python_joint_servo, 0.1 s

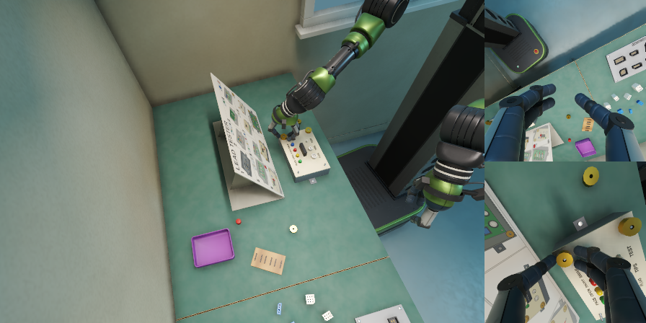R joints -19 3 70 -38 -53 -112, 494 -134 64, -2 -1 -100, -86 52 1, 25, tips 0 -22 145, 12 21 146, -12 20 147. L joints 12 -17 124 -24 -75 -143, 388 330 268, 0 0 -100, 65 76 0, 29, tips 0 23 145, 12 -22 147, -12 -23 147. Torso joints 833. Base. Camera 810 422 926, -13 -51 -85, -92 38 -9
right.servo_j([-0.337, 0.059, 1.220, -0.671, -0.926, -1.948])
right.gripper.move(0.025)
right.move_thumb(0.000, -0.022, 0.145)
right.move_index(0.012, 0.021, 0.146)
right.move_middle(-0.012, 0.020, 0.147)
left.servo_j([0.205, -0.293, 2.170, -0.420, -1.308, -2.495])
left.gripper.move(0.029)
left.move_thumb(0.000, 0.023, 0.145)
left.move_index(0.012, -0.022, 0.147)
left.move_middle(-0.012, -0.023, 0.147)
torso.move(0.833)
base.move(0.000, 0.000, 0.000)

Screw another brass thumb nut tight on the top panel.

right.servo_j([-0.265, 0.000, 1.287, -0.373, -0.654, -2.565])
right.gripper.move(0.021)
right.move_thumb(0.000, -0.023, 0.146)
right.move_index(0.012, 0.016, 0.146)
right.move_middle(-0.012, 0.015, 0.147)
left.servo_j([0.205, -0.292, 2.169, -0.420, -1.307, -2.495])
left.move_middle(-0.012, -0.022, 0.147)
